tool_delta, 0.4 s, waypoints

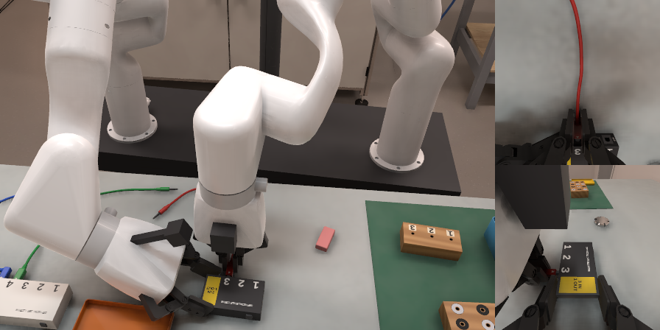R -72 592 379, 84 53 -12, -14 0 -99, 54. L -28 591 434, 0 100 1, 99 0 -14, 9. Camera 620, 0 68 74, 100 0 0

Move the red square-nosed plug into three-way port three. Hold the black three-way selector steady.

R500491506504501500491 L485503497501498499491
